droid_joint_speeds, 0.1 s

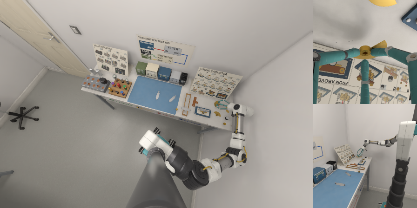R joints 54 40 -51 72 80 -64 -94, 749 -249 68, 33 46 -82, -43 85 31, 19, tips 0 -17 199, 15 10 199, -10 6 198. Torso joints 457. Base. Camera 26 25 1104, 28 23 -93, 61 -79 -1

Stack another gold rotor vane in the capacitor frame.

[-0.40, 0.40, -0.05, 1.40, -1.28, 0.15, 2.43, 0.98, 0.000, 0.000, 0.000, 0.000, 0.000, 0.000, 0.000, 0.000, 0.000, 0.000, 0.000, 0.000, 0.00]
